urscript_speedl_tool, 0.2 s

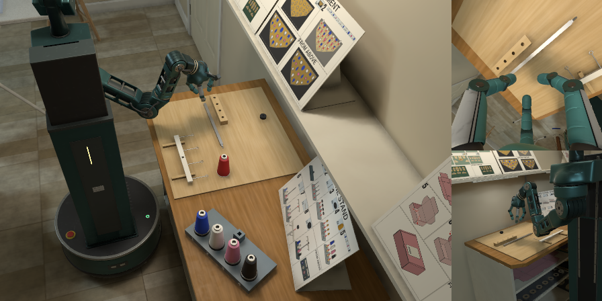R -49 1260 1475, 18 97 14, -79 23 -57, 44, tips 0 -30 152, 26 15 152, -26 15 153. Base. Camera 1440, 3 74 67, 100 -4 0

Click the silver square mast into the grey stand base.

speedl(in_tool([0.014, 0.000, 0.013, -0.03, -0.01, 0.05]), a=5)
rq_move(179)
set_thumb([0.000, 0.000, 0.000])
set_index([0.000, 0.000, 0.000])
set_middle([0.000, 0.000, 0.000])
set_base([0.000, 0.000, 0.00])
